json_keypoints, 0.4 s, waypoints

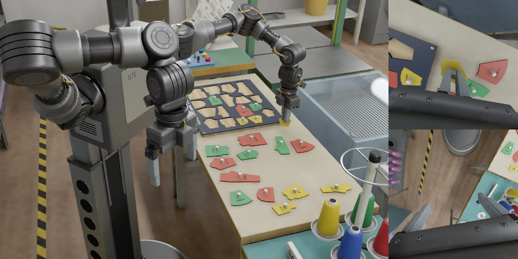R 439 -295 435, 0 0 -100, 13 99 0, 110. L 357 616 65, 0 0 -100, 83 -56 0, 11. Base. Camera 910 -931 1033, -46 71 -54, 84 54 -1
{"right": {"points": [439.1, -294.9, 554.6, 430.0, -359.2, 434.6, 447.2, -230.3, 434.7]}, "left": {"points": [356.1, 615.6, 185.5, 369.4, 607.0, 65.5, 343.6, 624.5, 65.5]}, "base": [0.0, 0.0, 0.000]}

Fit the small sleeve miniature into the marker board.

{"right": {"points": [439.2, -295.1, 554.5, 430.2, -359.4, 434.5, 447.4, -230.5, 434.6]}, "left": {"points": [269.0, 684.1, 184.7, 279.0, 682.0, 64.7, 259.2, 686.6, 64.7]}}
